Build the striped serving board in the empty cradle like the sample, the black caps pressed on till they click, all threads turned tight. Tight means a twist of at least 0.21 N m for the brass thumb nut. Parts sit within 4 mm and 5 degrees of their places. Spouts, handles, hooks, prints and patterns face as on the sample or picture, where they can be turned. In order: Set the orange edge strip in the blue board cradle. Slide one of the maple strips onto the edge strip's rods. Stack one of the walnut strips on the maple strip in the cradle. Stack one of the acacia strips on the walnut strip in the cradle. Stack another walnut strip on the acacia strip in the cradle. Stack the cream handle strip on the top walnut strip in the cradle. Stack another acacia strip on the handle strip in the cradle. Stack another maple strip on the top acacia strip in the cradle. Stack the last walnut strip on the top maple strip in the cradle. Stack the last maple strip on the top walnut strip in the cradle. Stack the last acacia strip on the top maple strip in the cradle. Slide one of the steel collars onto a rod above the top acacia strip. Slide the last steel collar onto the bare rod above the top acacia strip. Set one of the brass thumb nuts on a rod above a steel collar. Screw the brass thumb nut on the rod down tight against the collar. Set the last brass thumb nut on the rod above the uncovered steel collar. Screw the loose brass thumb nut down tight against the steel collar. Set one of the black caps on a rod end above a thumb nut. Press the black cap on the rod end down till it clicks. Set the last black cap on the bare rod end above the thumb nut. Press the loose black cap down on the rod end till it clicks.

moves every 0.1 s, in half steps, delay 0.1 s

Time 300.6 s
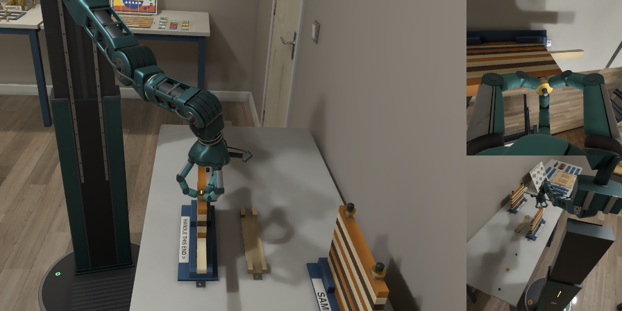C530 R488662475489597477459474413020t500483633i514508636m482511637e441596521

Rt500499500i501500500m501500500
Rt500499500m499500500
Rt500498499i501501499
Rt500498500i501501499m499500499
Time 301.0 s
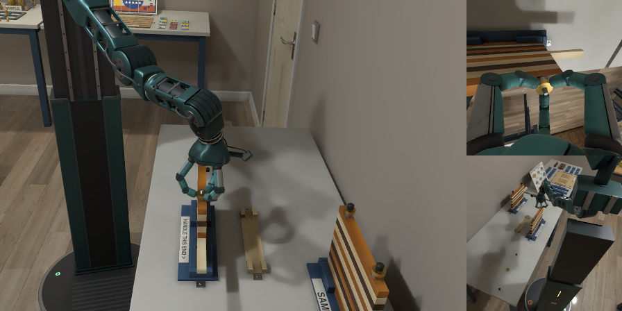C530 R488662475489597476458474413024t500482634i516509636m479512638e441596521

Rt500494501i506503500m497502499
Rt500492502i510506500m494503498
Rt500493502
Rt500495501i505503500m498501499
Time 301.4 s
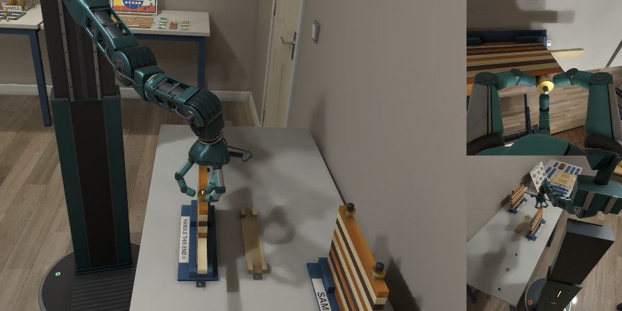C530 R488662476489597476458474413036t500475635i523513636m476514637e441596521

Rt500497501i501500500
hold
R500496500
R500482500
R500466500
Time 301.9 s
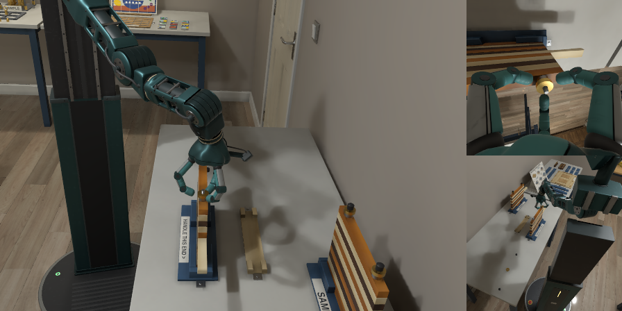C530 R488662476489597476458474413042t500471636i525515636m475515636e441597521

R502452498498494500500
R508446495494486501500
R514462495492474501500
R518484494490464501500
